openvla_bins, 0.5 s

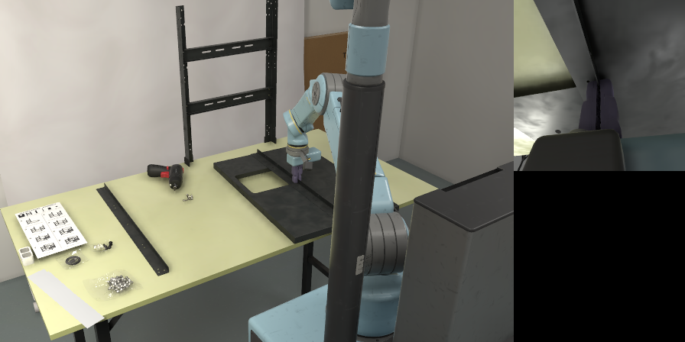R 125 23 1662, 0 90 44, 88 -22 43, 2. Base. Camera 1539, 0 -90 -44

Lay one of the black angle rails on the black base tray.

128 129 129 128 128 128 73 128 128 128
